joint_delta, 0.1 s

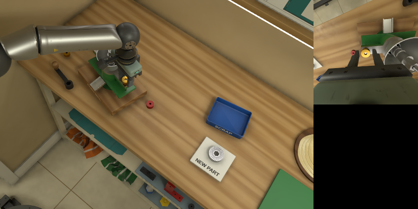R joints -19 64 -61 64 53 79 160, 694 -89 149, 0 1 -100, 24 97 1, 40. Torso joints 579. Base. Camera 228 -472 1052, 44 23 -87, 60 -79 10

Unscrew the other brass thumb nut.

R501505504501501495499460 B500500500
